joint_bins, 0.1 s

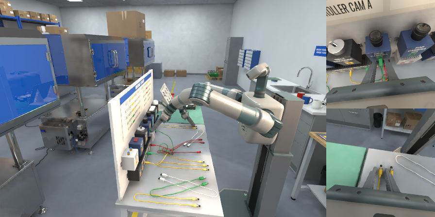R joints 94 59 -120 93 -69 96 -150, 427 -457 839, -62 0 -78, 1 100 0, 30. L joints 118 12 -125 96 -106 55 92, 757 27 1023, 61 0 -79, 0 -100 0, 30. Torso joints 679. Base. Camera 544 1177 1623, 11 -93 -35, -99 -12 0

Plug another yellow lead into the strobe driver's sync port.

128 128 128 128 128 128 129 0 128 128 128 128 128 128 128 61 128 128 128 128
